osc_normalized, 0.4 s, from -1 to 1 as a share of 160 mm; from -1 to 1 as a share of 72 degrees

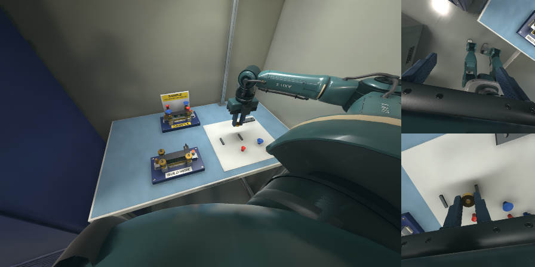R 379 -442 80, 0 -1 -100, -36 -93 0, 22. L 300 217 337, 0 0 -100, 0 -100 0, 110. Base. Head -34 46. Camera 96 -46 478, 58 -40 -71, -57 -82 0

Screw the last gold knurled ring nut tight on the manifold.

[0.054, 0.582, 0.080, -0.003, 0.001, 0.333, 1.00, 0.000, 0.000, 0.000, 0.000, 0.000, 0.000, -1.00, 0.000, 0.000, 0.000, 0.000, 0.000]
